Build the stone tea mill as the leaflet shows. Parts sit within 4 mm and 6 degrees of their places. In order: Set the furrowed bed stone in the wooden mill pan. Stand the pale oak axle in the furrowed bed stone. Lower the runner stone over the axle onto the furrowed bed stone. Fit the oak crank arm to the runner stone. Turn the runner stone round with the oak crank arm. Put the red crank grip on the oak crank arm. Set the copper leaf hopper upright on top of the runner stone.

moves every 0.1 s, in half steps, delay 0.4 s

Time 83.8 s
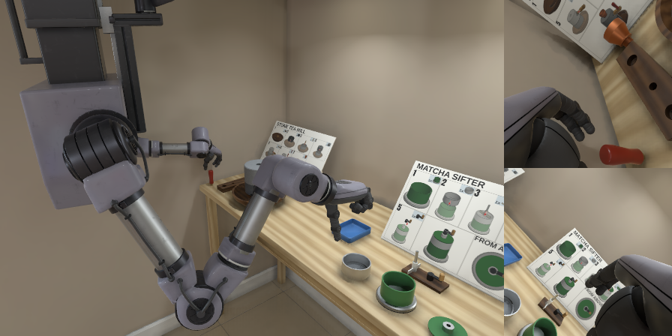C521 R553602421539592509571464561096t515489623i526604625m505604625r489540566l473538560e467626387 L445649634469591527434500425046t515483624i523423625m505422625r489460566l473462560e370598567

Lt500497500i500505500m500504500
Lt500496500i500505500m500504500
Li500505500m500504500
Lt500496500i500505500m500504500
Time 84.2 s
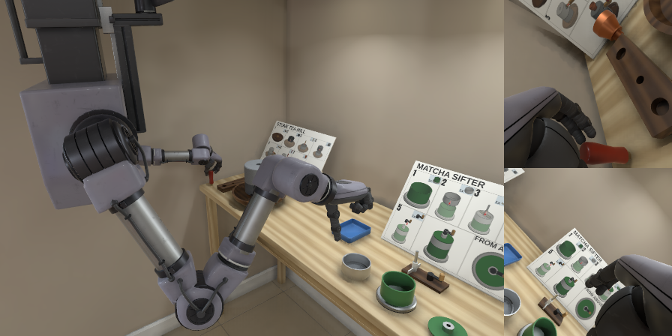C521 R553602421539592509571464561096t515489623i526604625m505604625r489540566l473538560e467626387 L445656634469591527434500425037t515479624i523429625m505427625r489460566l473462560e373605562

Lt500496500i500505500m500504500
Lt500496500i500505500m500504500
Lt500496500i500505500m500504500
Lt500501500i500500499m500504501
